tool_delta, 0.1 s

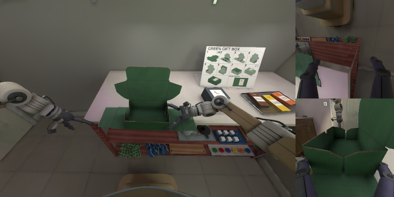R 97 481 337, -97 26 1, 1 0 100, 126, tips 0 -86 138, 0 81 140. L -381 521 288, 34 94 9, -94 34 0, 126, tips 0 75 146, 0 -74 147. Base. Head 0 45. Camera 1312, 0 71 70, 100 0 0

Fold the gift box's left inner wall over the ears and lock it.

R497499502500500500500t500516507i500471509 L503500530499500499500t500500500i500500500 B500500500
